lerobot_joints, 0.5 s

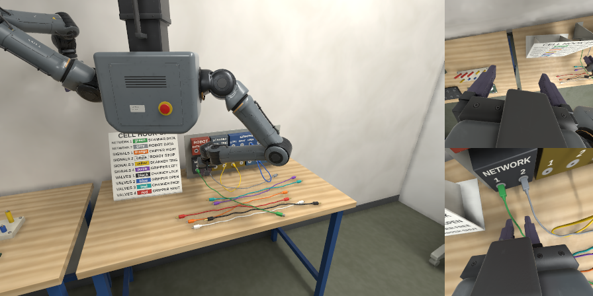R joints -14 46 -57 129 31 -59 24, 279 -146 111, 50 14 -85, 26 -97 0, 26. L joints 38 137 -11 135 -77 47 123, 243 438 572, 10 -2 -99, 2 -100 2, 94. Torso joints 588. Base. Camera -850 -263 714, 93 2 -38, 2 -100 0
{"right_j1.pos": -14.4, "right_j2.pos": 45.7, "right_j3.pos": -57.0, "right_j4.pos": 129.0, "right_j5.pos": 30.7, "right_j6.pos": -59.2, "right_j7.pos": 24.3, "right_grip.pos": 27, "left_j1.pos": 37.9, "left_j2.pos": 136.9, "left_j3.pos": -11.4, "left_j4.pos": 134.7, "left_j5.pos": -76.8, "left_j6.pos": 47.2, "left_j7.pos": 123.1, "left_grip.pos": 100, "t1.pos": 588.3, "forward.pos": 0.0, "left.pos": 0.0, "turn_left.pos": 0.0}

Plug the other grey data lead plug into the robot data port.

{"right_j1.pos": -28.7, "right_j2.pos": 62.7, "right_j3.pos": -57.4, "right_j4.pos": 130.9, "right_j5.pos": 38.9, "right_j6.pos": -43.3, "right_j7.pos": 33.2, "right_grip.pos": 27, "left_j1.pos": 37.8, "left_j2.pos": 136.9, "left_j3.pos": -11.4, "left_j4.pos": 134.7, "left_j5.pos": -76.8, "left_j6.pos": 47.1, "left_j7.pos": 123.1, "left_grip.pos": 100, "t1.pos": 588.4, "forward.pos": 0.1, "left.pos": 0.1, "turn_left.pos": 0.0}
